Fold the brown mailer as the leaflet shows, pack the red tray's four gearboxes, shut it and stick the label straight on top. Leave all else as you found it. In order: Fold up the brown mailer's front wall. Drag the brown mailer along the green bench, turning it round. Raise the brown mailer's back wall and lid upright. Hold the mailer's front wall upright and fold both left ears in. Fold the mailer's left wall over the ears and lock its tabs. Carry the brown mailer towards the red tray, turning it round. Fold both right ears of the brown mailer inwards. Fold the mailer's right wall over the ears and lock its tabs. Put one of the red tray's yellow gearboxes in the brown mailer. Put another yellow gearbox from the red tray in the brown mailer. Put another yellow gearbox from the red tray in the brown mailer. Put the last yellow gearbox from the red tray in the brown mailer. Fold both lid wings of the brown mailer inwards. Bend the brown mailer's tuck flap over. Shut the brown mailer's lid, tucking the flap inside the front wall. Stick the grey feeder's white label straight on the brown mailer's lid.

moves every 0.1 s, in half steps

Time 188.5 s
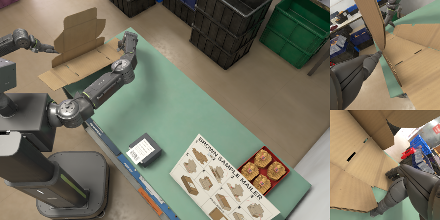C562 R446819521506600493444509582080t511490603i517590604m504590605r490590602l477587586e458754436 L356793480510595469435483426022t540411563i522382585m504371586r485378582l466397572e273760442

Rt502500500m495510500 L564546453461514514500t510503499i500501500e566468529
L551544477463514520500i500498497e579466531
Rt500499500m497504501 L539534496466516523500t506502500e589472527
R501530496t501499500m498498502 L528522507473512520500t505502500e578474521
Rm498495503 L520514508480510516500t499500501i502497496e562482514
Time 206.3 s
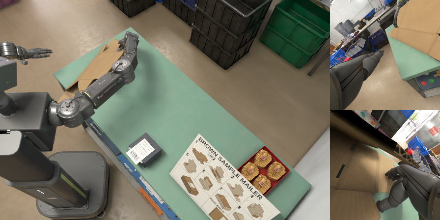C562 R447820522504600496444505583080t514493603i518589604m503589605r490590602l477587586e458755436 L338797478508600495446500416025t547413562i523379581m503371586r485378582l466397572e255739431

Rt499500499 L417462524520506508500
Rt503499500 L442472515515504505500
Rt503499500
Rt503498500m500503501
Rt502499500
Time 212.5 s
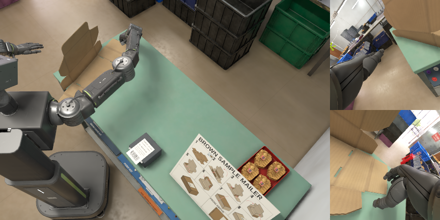C562 R450806524502600498435503576058t513505605i518573605m503579605r490576602l477578591e459751436 L327792482504600504444506418025t547413562i523379581m503371586r485378582l466397572e247738423

R511398447509468514500t500509500i500495500m500488500r500488500l500491501e545464460 Le500500500
R499420422509468512500t500507500i500495500m500488500r500495500
R489444398509468514500i500498500m501500500r500496500l500495500
R479460384507466514500t502523495i500487498m500497499r500498500
R471480379507466514500t500501500i500498500m500497500
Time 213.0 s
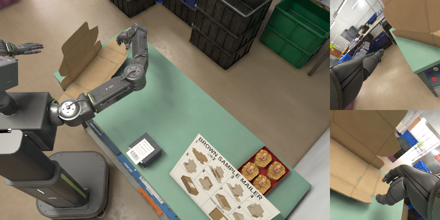C562 R449791506493600504419492558030t513523603i518562605m503569605r490567602l477568592e473746420 L327792482504600504444506418025t547413562i523379581m503371586r485378582l466397572e247738423

R463500381507466514500
R458524385507468514500
R457542392507468514500e534516428
R471564408507472512500t500498500e521518446
R494584430503480509500t500501500i500499500m500498500r500499500l500499500e514514463
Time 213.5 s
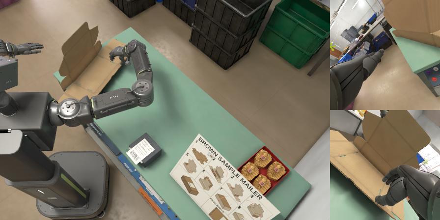C562 R441798483483598508409481537039t512513605i518566605m503565605r490566602l477568592e482749402 L327792482504600504444506418025t547413562i523379581m503371586r485378582l466397572e247738423

R498588460500488506500t500505500i500495500m500495500r500495500l500495500
R483578489m500495500
R467562510t500505500i500495500m500494500r500495500l500495500
R463550515t500505500i500495500m500494500r500495500l500495500
R467534514501500496500t500505500i500495500m500494500r500495500l500495500
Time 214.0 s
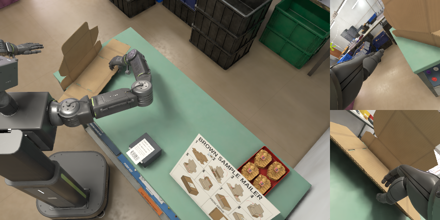C562 R437813483481598507408479534024t513520605i518558605m503557606r490559602l477560592e481752404 L327792482504600504444506418025t547413562i523379581m503371586r485378582l466397572e247738423

R474518510498500490500t500505500i500495500m500494500r500495500l500495500
R477506508497500486500t500505500i500495500m500494500r500495500l500495500
R479500507495500485500t500505500i500495500m500494500r500495500l500495500
R479500507494500483500t500501500i500494500m500494500r500495500l500495500
R481502507494500483500t500499500i500494500m500494500r500495500l500495500
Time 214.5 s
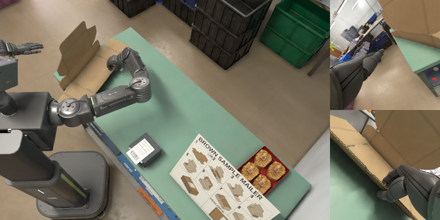C562 R433815484489599504407489534012t513526605i518551606m503549606r490552602l476553592e479752409 L327792482504600504444506418025t547413562i523379581m503371586r485378582l466397572e247738423

R483504506494500483500i500494500m500499500r500495500l500495500
R485506505494500483500t500506498i500498499m500499499r500494500l501493500
R487510505494500483500t502525491i499491496m500495497r500493500l501494500
R487512505494500483500t505539480i499483491m501490495
Rt506537475i499478487m501488493
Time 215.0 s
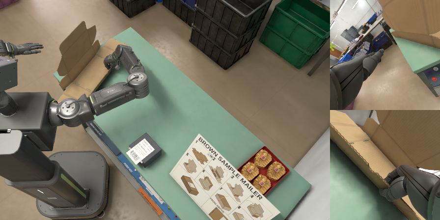C562 R430816486503600499406503534000t513534602i517545604m504545604r490543602l477544592e477751414 L327792482504600504444506418025t547413562i523379581m503371586r485378582l466397572e247738423

R496510501497500492500t506534477m501487493r501493497
R499510498i499479488l500499500
hold
R501508497t505534477
R503502497
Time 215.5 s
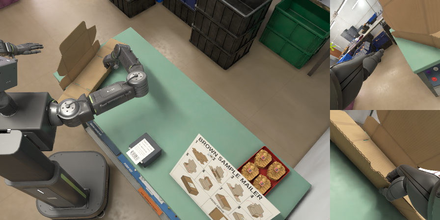C562 R429816486504600499406504534000t514534602i518545604m504544604r490542602l477543592e476750415 L327792482504600504444506418025t547413562i523379581m503371586r485378582l466397572e247738423

R503500497499504498500
R504498499500510500500
R504498499500520500500
R504498501500528500500
R503498501500534500500i498480489r501493496
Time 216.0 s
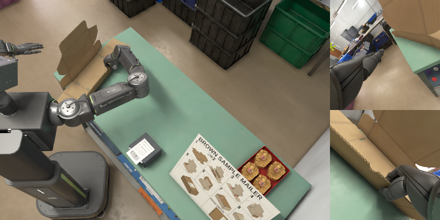C562 R430816487504600498411504545000t513534602i518544604m504544604r490543603l477543592e477750414 L327792482504600504444506418025t547413562i523379581m503371586r485378582l466397572e247738423

R501498502502536499500
R501500502503538501500e507490491
R499500503503536501500
R498498501500536500500
R496500501500536500500
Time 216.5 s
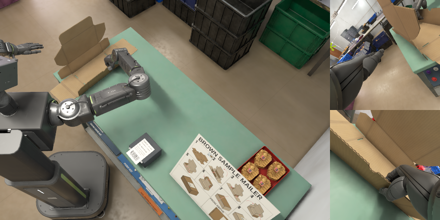C562 R430815487503600498426504567000t513534602i518544604m504544604r489543602l477543592e478748411 L327792482504600504444506418025t547413562i523379581m503371586r485378582l466397572e247738423

R496500501500532500500
R497502503500526500500t505533478r502492495
R498506501
R498514501499500496500
R497520499497490497500r500494496
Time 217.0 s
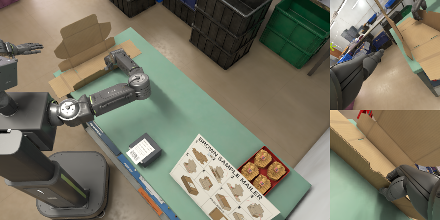C562 R430816488503600498435504576000t513534602i518543604m504543604r491542601l477543592e479748410 L327792482504600504444506418025t547413562i523379581m503371586r485378582l466397572e247738423

R499528498494486496500
R499528498
R501528497497494497500t506536475m500490495r500498499
R501526497
hold
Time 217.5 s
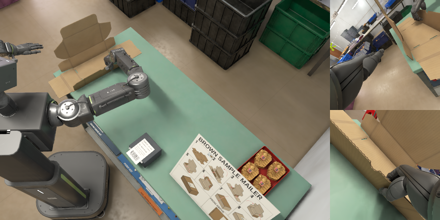C562 R429816488504600497431505572000t514533603i518542603m507543603r490540600l477543592e478748412 L327792482504600504444506418025t547413562i523379581m503371586r485378582l466397572e247738424

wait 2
L501496502
R502526495e495494510 L501490502e502486499
Re494486513 L501480502e502476499
Re493480515 L503470501e501468502
Re491480516 L503464501e501462502
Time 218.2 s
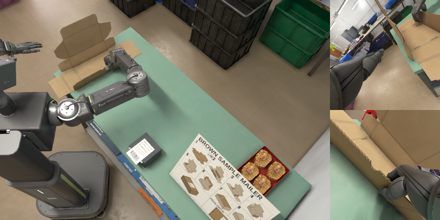C562 R429816488504600497431505572000t514533603i518542603m507543603r490540600l477543592e477745413 L327789482504600504444506418025t547413562i523379581m503371586r485378582l466397572e248734424

Re490476519 L503458501e501456502
Re488476519 L501456502e500454500
Re488476519 L501454502e500454500
Re488478519 L501456502e500456500
R502524495e487482517 L503460501e500458500
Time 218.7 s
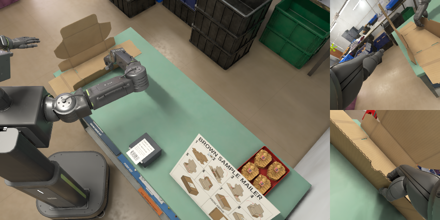C562 R429816488504600497431505572000t514533603i518542603m507543603r490540600l477543592e476739416 L326779482504600504444506418025t547413562i523379581m503371586r485378582l466397572e248725424

Re488486515 L503466501e499464498
Re491492512 L503476501e500474500
L502486499
hold
hold
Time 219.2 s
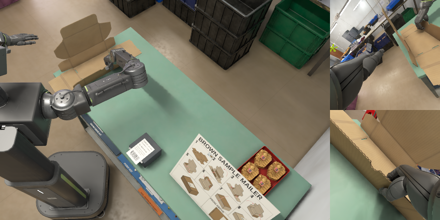C562 R429816488504600497431505572000t514533603i518542603m507543603r490540600l477543592e475736417 L326774482504600504444506418025t547413562i523379581m503371586r485378582l466397572e247720424

hold
Li500501501r500499498
Lt511509505i499505506m500503503r500499499
Lt519532520i497514514m500513511r501505505l501501502
Lt509557534i496522517m500526516r503513512l504505506
Lt477574537i497521515m500527513r504523516l507511511
